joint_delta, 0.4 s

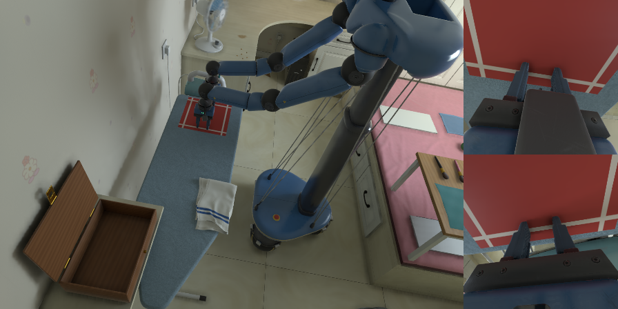R joints -10 37 47 0 -84 100, 629 -118 892, 0 0 -100, 100 1 0, 40. L joints -15 39 42 0 -82 -75, 628 71 892, 0 1 -100, -100 -1 0, 41. Torso joints 791. Base. Camera 473 1233 2036, -1 -66 -75, -98 -14 14

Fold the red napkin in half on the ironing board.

R500502490500508500492 L500503489500508500492 B500500500
